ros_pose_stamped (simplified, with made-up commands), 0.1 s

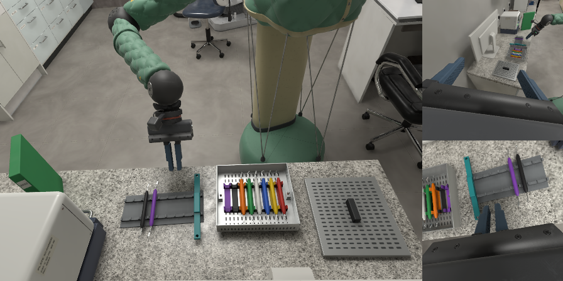R 512 -663 78, 55 -15 -82, -26 -96 0, 11. L 809 67 444, 10 -92 -37, -95 2 -31, 110. Base. Camera 955 -644 643, -65 13 -75, 28 96 -8
right_pose: {position: {x: 0.5122, y: -0.6632, z: 0.0782}, orientation: {x: 0.946, y: -0.127, z: 0.295, w: 0.038}}
right_gripper: {position: 0.0109}
left_pose: {position: {x: 0.8093, y: 0.0673, z: 0.4442}, orientation: {x: 0.514, y: -0.649, z: 0.475, w: 0.298}}
left_gripper: {position: 0.1100}
base: {forward: 0.0000, left: 0.0000, turn_left: 0.000}

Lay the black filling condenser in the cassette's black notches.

right_pose: {position: {x: 0.4961, y: -0.7167, z: 0.0752}, orientation: {x: 0.947, y: -0.123, z: 0.293, w: 0.036}}
left_pose: {position: {x: 0.8090, y: 0.0670, z: 0.4444}, orientation: {x: 0.514, y: -0.649, z: 0.475, w: 0.298}}
